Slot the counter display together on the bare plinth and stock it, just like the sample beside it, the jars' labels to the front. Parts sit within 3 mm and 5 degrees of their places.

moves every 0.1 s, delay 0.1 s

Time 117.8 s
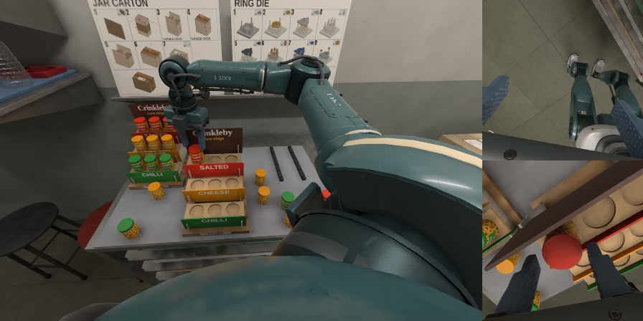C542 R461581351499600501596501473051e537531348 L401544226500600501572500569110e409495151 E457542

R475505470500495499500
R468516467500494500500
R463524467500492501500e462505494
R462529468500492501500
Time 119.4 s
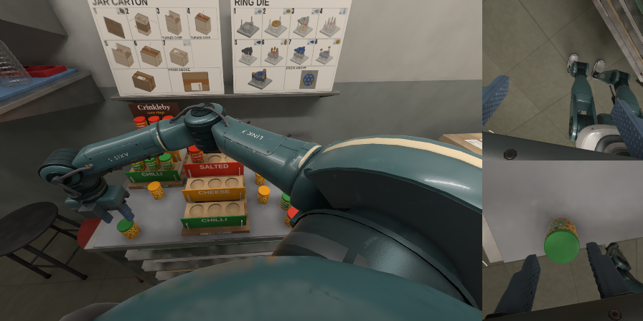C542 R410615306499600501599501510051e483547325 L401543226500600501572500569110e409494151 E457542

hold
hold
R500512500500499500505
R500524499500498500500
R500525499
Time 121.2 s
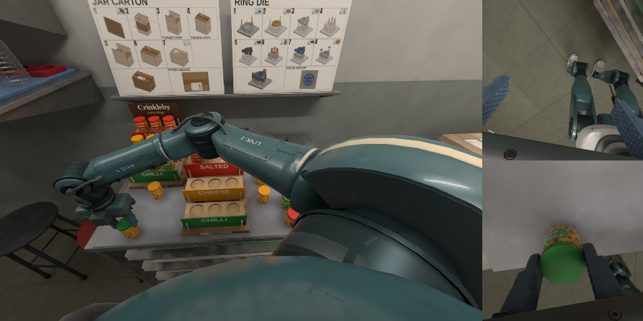C542 R411622305499600501599501516043e483551324 L401543226500600501572500569110e409494151 E457542

R526480505500468500500
R529482506500463500500
R530483505500462499500
R530484505500462499500
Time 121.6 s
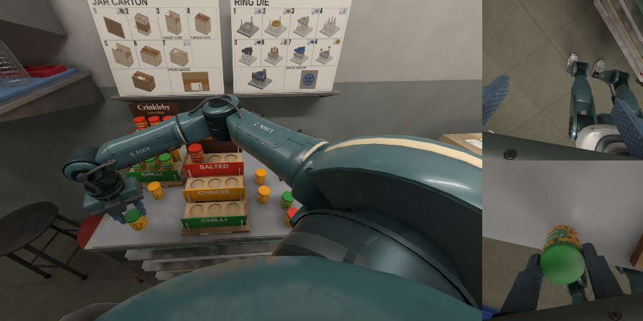C542 R422613308498600501581501558043e493545333 L401543226500600501572499569110e409494151 E457542

R530485505500462500500
R530484506500462500500e526487514
R530484506500461499500e525488512
R529484506500461499500e526490511
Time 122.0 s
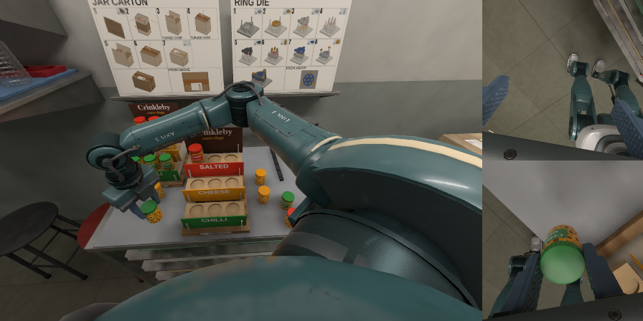C542 R435606310498600501536500593043e505540340 L401544226500600501572499569110e409495151 E457542

R529484505499462499500e527490510
R530484505499462499500
R530484506500461500500
R529484506500461500500
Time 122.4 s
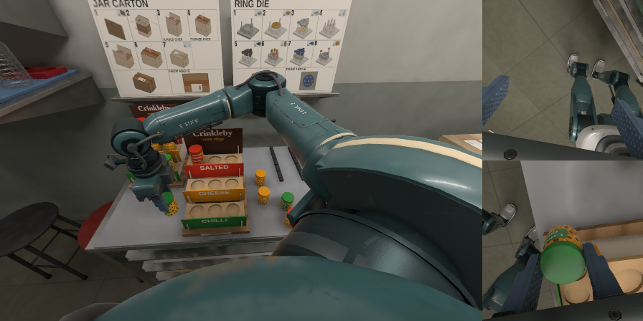C542 R449600313499600500477500597043e517537345 L401544226500600501572500569110e409495151 E457542

R527486505500464499500
R524489504500468499500
R519494503500475500500
R513500503500484500500
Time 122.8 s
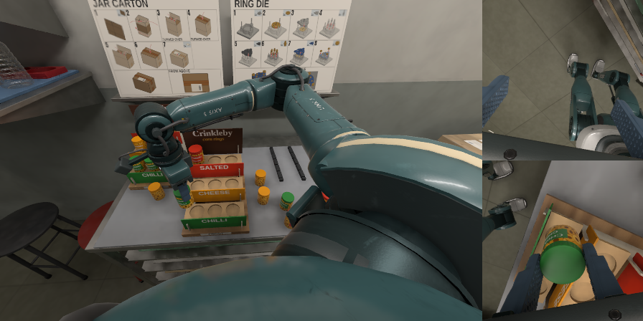C542 R461594315499600500430499571043e529535348 L401544226500600501572499569110e408495151 E457542

R507503502500491500500
hold
hold
hold
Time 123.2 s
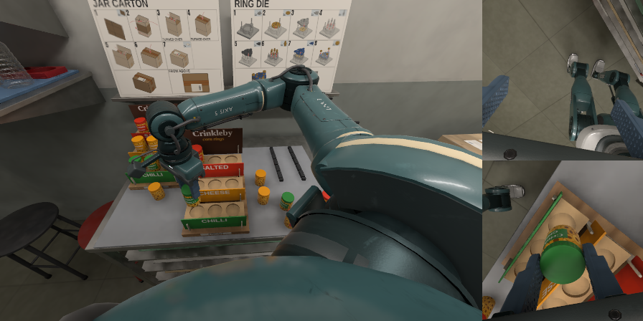C542 R464594316499600500419499559043e533535348 L401544226500600501572499569110e408495151 E457542

R500516500500499499500
R500530500500498499500
R500532500
R500526500e498509500
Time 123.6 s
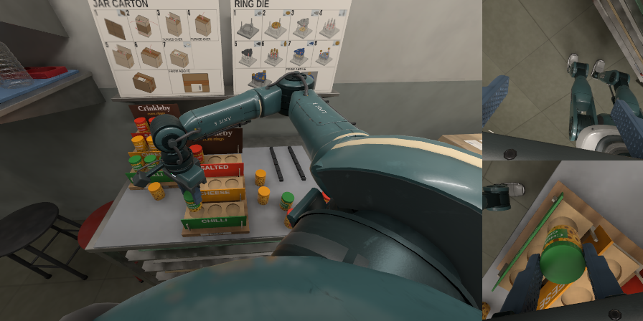C542 R464602316500600500418500557043e532538348 L401544226500600501572500569110e409495151 E457542

R500519500
R500511500
R500505500
R500502500
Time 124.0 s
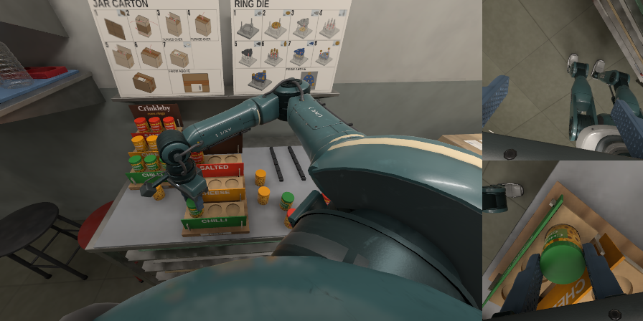C542 R464610316500600500418500557043e532542348 L401544226500600501572500569110e409495151 E457542

hold
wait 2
R500500500500499500510
R500500500500499500508
hold
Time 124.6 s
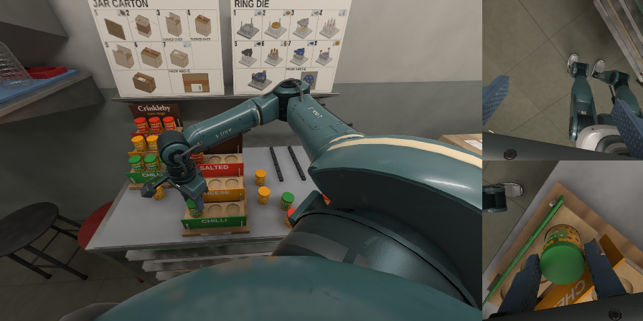C542 R464610316500600500417500557051e532542348 L401544226500600501572500569110e409495151 E457542

hold
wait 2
R500494500
R500483500500501500500
R497478502500504500500
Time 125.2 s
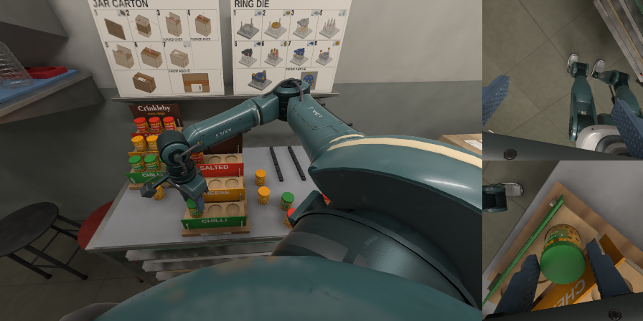C542 R464609316500600500417500556051e532542348 L401544226500600501572500569110e409495151 E457542

R492481504500510500500
R485488508500519500500
R477494512500528500500
R473500515500533500500
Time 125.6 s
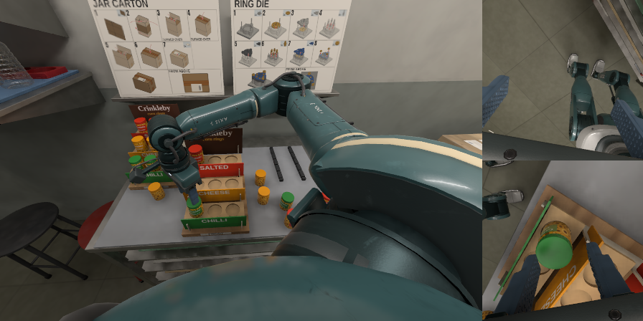C542 R460601318500600500428499569051e530538348 L401544226500600501572500569110e408495151 E457542

R472505516500535500500e479500496
R472508516501536500500
R473510515501537500500
R473511515500537501500
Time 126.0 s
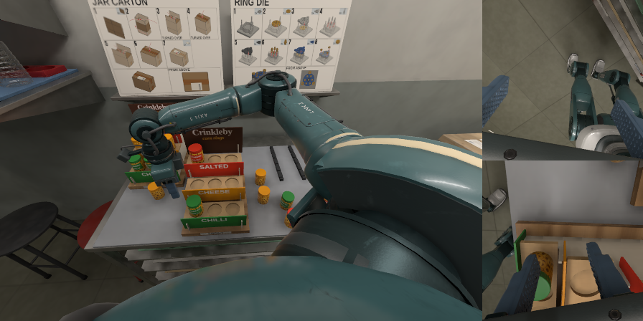C542 R448601325500600500473500596051e520538346 L401543226500600501572500569110e409494151 E457542

R473512516501536501500
R473512516501536500500
R474513515500536500500
R473512516501536501500
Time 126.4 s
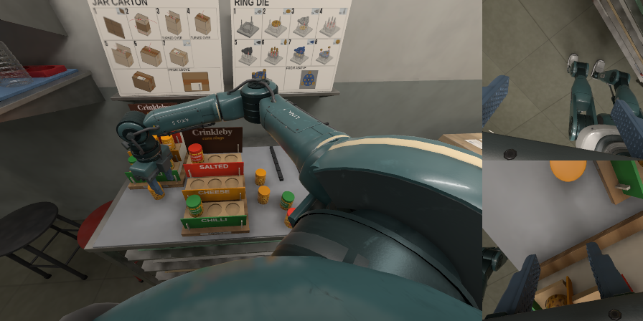C542 R436607332500600501529499596051e510541343 L401543226500600501572500569110e409494151 E457542

R473512516501537501500
R474511515501535500500
R477511513500532500500
R481509511500526501500
